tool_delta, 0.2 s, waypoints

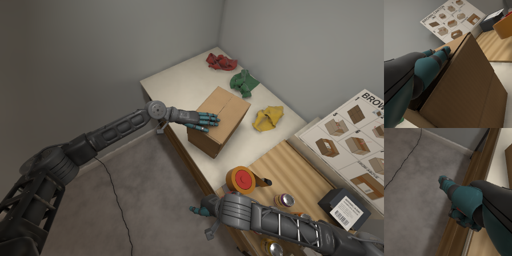R 66 663 -32, 7 85 -51, -45 49 75, 0, tips 65 95 79, 22 46 76, 5 45 74, -12 48 76. L 24 633 332, 35 94 3, -94 35 -4, 30, tips 56 -103 75, 27 -143 97, 4 -153 102, -18 -145 98. Base. Head 10 62. Camera 1597, 0 88 47, 100 0 0

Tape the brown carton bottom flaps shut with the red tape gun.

R509512435481513501500t500500500i500500497m500501496r500500497 L503510514491502499485t500499500i497506506m498521518r501502501 B500500500
